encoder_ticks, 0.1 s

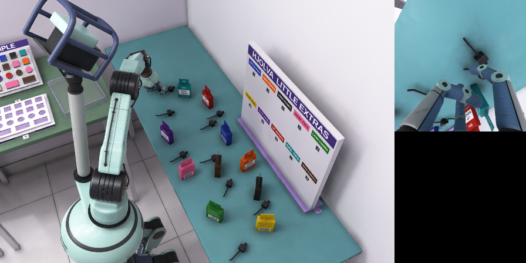R joints -61 41 73 -25 52 60, 342 547 877, 25 7 -97, 94 23 26, 41, tips 0 28 102, 25 14 147, -25 14 147. Torso joints 185. Base. Camera -35 -839 2231, 26 59 -76, 91 -42 -2
1356,2519,2879,1759,2639,2733,41,0,28,102,25,14,147,-25,14,147,185,0,0,2048

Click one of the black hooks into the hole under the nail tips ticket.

1346,2574,2766,1764,2711,2781,41,0,28,101,25,15,147,-25,15,147,185,0,0,2048
